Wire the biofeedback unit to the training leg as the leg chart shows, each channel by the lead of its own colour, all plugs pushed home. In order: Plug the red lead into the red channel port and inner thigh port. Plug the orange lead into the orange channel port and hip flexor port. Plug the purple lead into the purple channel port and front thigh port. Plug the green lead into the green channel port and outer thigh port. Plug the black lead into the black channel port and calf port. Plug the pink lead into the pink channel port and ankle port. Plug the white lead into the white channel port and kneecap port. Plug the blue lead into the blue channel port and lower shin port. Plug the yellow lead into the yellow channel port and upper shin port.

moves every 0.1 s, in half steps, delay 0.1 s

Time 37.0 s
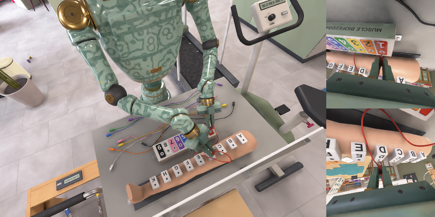C557 R539669299562565455559500581011e440624352 L547687337511571430599500516011e556638446

R498514501 L501514502
R498514501 L501514502
R498512501500500500500
L498510501
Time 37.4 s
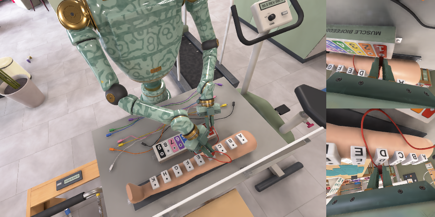C557 R539671299563563454559500581011e440624352 L547689337511570429599500516011e556638446

hold
hold
R500506500 L500504500
R502504499 L502502499
hold
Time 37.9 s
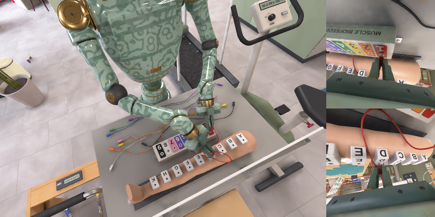C557 R539671299562564455559500581011e440624352 L547689337511571430599500516011e556638446

R501504502 L501502502
L503504500
R503506500 L502504499
R502506499
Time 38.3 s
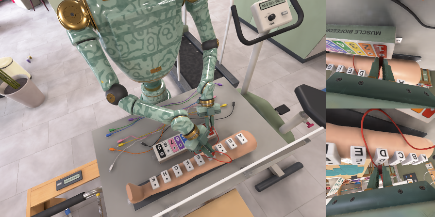C557 R540671299562564455559500581011e440624352 L547689337511570430599500515011e556638446

R499508498 L499506498
R500510500 L500510500
R500514500 L502512499
hold
